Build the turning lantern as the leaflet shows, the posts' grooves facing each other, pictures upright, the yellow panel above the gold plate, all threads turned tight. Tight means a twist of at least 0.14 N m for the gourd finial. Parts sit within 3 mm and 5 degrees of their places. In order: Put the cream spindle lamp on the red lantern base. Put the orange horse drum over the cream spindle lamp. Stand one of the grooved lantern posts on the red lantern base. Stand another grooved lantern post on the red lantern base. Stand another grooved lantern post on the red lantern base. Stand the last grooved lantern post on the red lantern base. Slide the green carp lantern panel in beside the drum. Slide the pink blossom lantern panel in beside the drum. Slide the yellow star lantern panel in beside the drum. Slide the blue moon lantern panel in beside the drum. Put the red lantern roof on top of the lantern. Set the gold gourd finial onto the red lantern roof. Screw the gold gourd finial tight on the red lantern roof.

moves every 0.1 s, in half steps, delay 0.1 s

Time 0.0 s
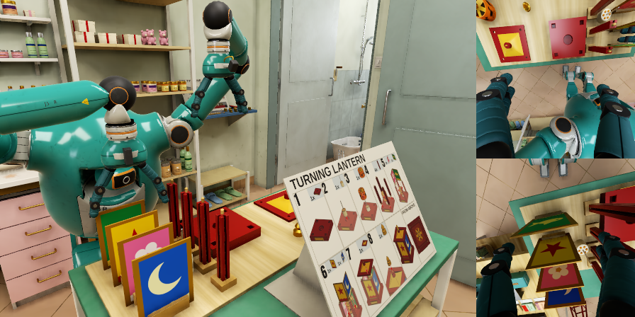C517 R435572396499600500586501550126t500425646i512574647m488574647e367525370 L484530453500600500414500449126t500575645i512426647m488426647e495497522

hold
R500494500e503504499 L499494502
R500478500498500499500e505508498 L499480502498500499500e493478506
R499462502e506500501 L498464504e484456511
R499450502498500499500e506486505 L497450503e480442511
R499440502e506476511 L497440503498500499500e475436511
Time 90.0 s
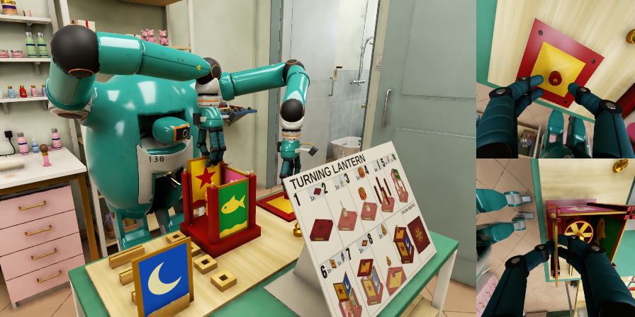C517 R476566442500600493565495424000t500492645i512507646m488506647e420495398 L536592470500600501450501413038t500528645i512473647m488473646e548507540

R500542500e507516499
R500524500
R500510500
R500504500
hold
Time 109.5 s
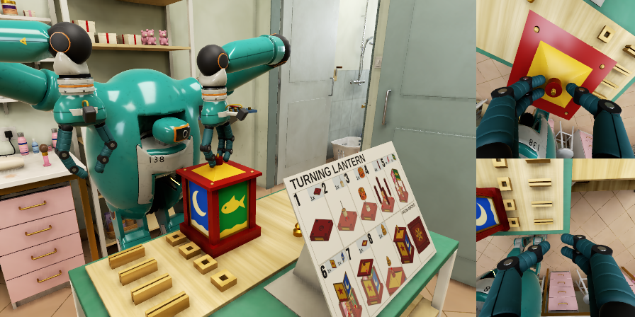C517 R420549390499600500424499435017t500483645i512516647m488516647e346491394 L482556427503600503454504411033t500526645i512476646m488475647e524489486

L520448500500472500500t500502500i500497500
L538454499499450502500
L553470500499428502500
L565488501500416500500
L568496500500410500500
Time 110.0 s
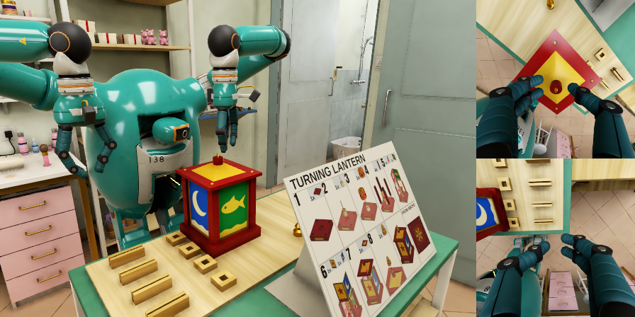C517 R420549390499600500424499435017t500483645i512516647m488516647e346491394 L491546427501600503497503400038t500528645i512473646m488473647e527485493

L566498499500410500500e512490527
L565500501500410500500e508488526
L565508501498408499500
L566520499498408499500
L568544500500408500500
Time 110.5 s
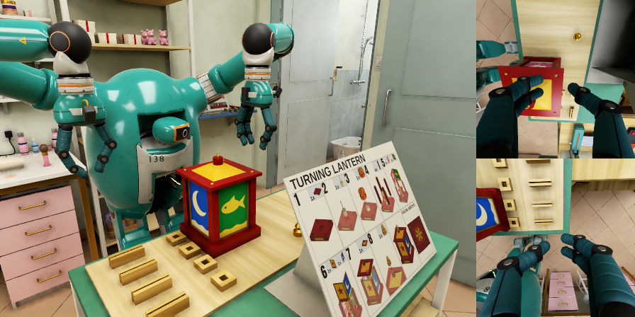C517 R420549390499600500424499435017t500483645i512516647m488516647e346491394 L509547427499600502574502433038t500528645i512473646m488473647e530484499

L569568498500408500500
L566586499501410498500
L566592499501408498500
L564592500501412498500e512532492
L559594500501420498500e509534489
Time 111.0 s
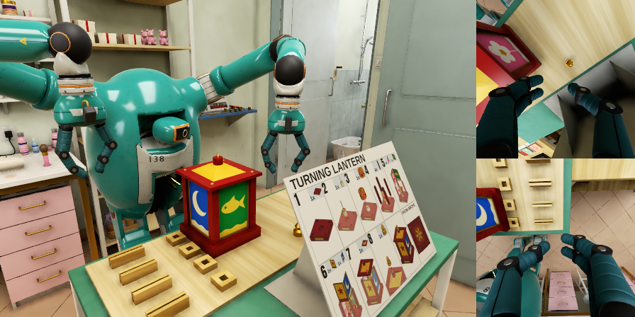C517 R420549390499600500424499435017t500483645i512516647m488516647e346491394 L527568427499600501599501512038t500528645i512473646m488473647e534492499

L547594499498436499500e509540484
L533588499498456499500
L517580501500474500500
L507566499
L503544499499498497500
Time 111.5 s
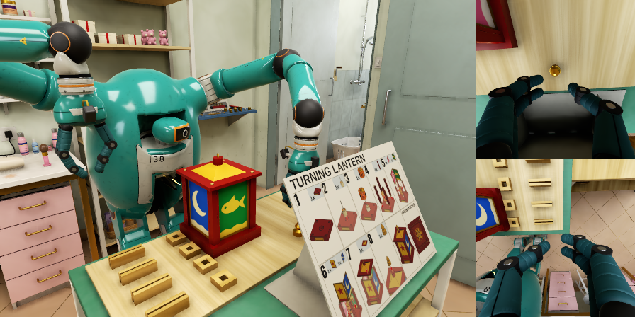C517 R420549390499600500424499435017t500483645i512516647m488516647e346491394 L537591427499600501584501554038t500528645i512473646m488473647e536503495

L500522500
L500508500500500500500
L500504500
hold
hold
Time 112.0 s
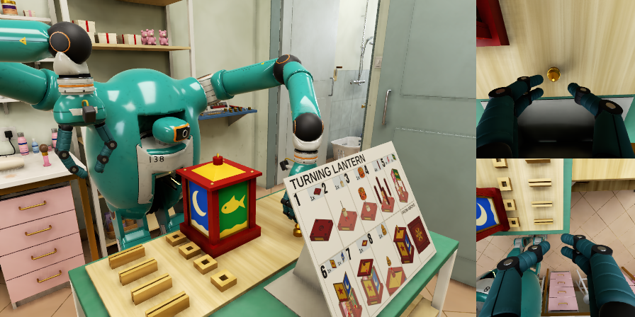C517 R420549390499600500424499435017t500483645i512516647m488516647e346491394 L537596426499600500584500555038t500528645i512473646m488473647e536504494

hold
L497504501
L497514501
L497532503
L497544501t500496500i500504500m500504500
L497546501t500495500i500505500m500505500
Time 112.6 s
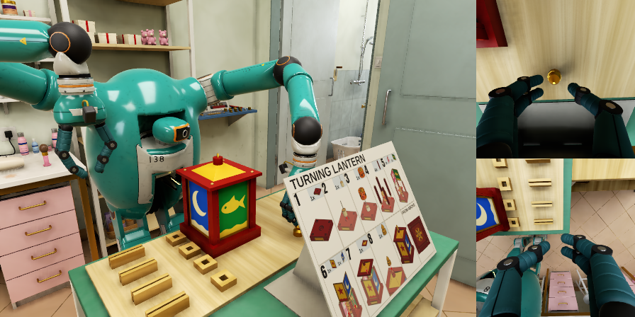C517 R420549390499600500424499435017t500483645i512516647m488516647e346491394 L536601427499600500584500554038t500528645i512473646m488473647e536508493

L500540500501502498500t500491500i500509500m500509500
L500528500t500498500i500501500m500501500
L500514500500500500500t500491497i500507498m500507498
Lt500495500i500505500m500505500
Lt500496500i500504500m500504500
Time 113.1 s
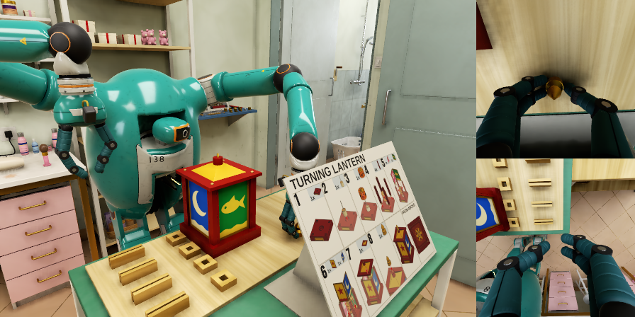C517 R420549390499600500424499435017t500483645i512516647m488516647e346491394 L536608427500600501584500554022t500519644i512480646m488480646e536511491

Lt500500501i500499500m500500501
Lt500491496i500506497m500507497
Lt500483492i500513495m500513495
L500494500t500480490i500515494m500516493
L500482500t500479491i500516495m500516494
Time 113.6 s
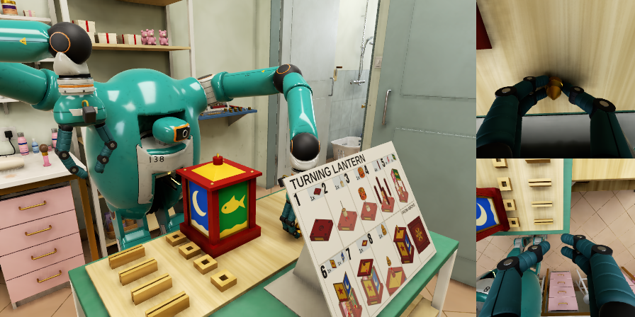C517 R420549390499600500424499435017t500483645i512516647m488516647e346491394 L536608427500600501584500554017t500517644i512482645m488482646e536511491

L500454500t500480491i500516494m500517494
L500428500
L498406499i500517494
L498398499
L487394499
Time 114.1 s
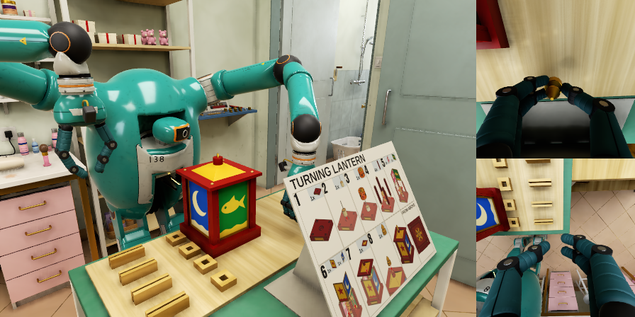C517 R420549390499600500424499435017t500483645i512516647m488516647e346491394 L536591427500600500584500554016t500516644i512482646m488482646e536500496

L471394500
L445392501500498500500e478434514
L420394503e471430511
L403396502502498501500e465434504
L396404502501496503500e464442502
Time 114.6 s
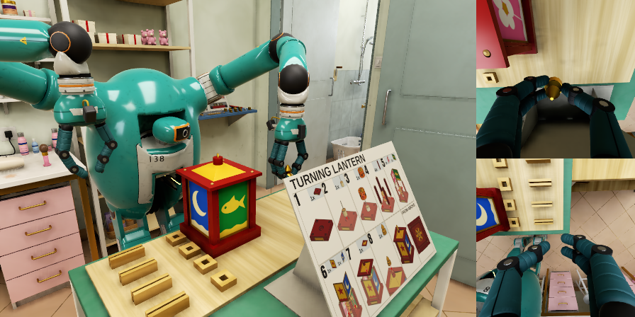C517 R420549390499600500424499435017t500483645i512516647m488516647e346491394 L522562427501600500584499555016t500516644i512483646m488483646e530483500

L394420501e460448495
L394440503500498500500
L396466502502496501500
L403484502
L420494502
